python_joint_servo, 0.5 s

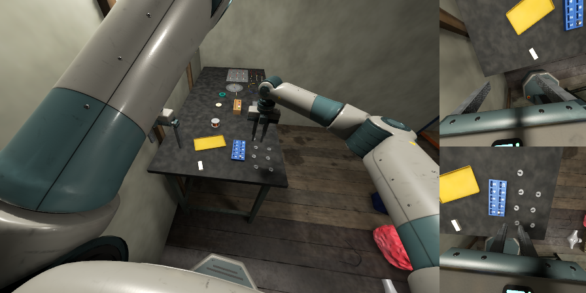R joints 82 14 -82 75 -99 94 -122, 689 -39 190, -1 0 -100, 4 -100 0, 30. L joints 126 -19 139 116 67 47 107, 527 360 230, 0 0 -100, 0 -100 0, 128. Torso joints 823. Camera 135 19 698, 66 16 -73, 23 -97 0
right.servo_j([1.430, 0.251, -1.426, 1.318, -1.729, 1.644, -2.126])
right.gripper.move(0.030)
left.servo_j([2.197, -0.326, 2.418, 2.026, 1.174, 0.824, 1.861])
left.gripper.move(0.128)
torso.move(0.823)

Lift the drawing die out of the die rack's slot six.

right.servo_j([1.313, 0.065, -1.501, 1.048, -1.822, 1.485, -2.234])
